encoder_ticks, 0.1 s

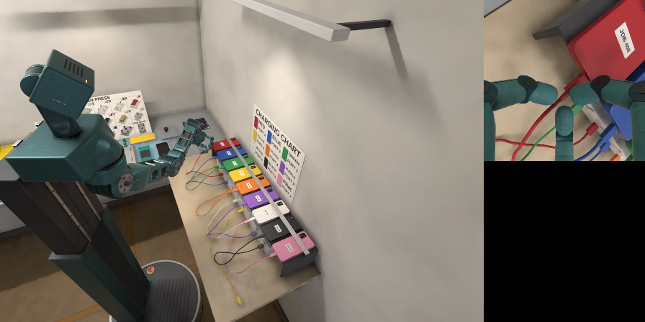R joints -71 50 59 16 -79 102, 321 598 115, 48 17 -86, 71 -66 26, 15, tips 0 -16 136, 13 8 136, -14 8 136. Torso joints 689. Base. Camera 445 -524 1016, 5 74 -67, 100 -4 3
1244,2616,2719,2226,1153,3204,15,0,-16,136,13,8,136,-14,8,136,689,0,0,2048

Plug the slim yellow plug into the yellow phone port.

1227,2585,2811,2206,1102,3251,15,0,-16,136,13,8,136,-13,8,136,689,0,0,2048
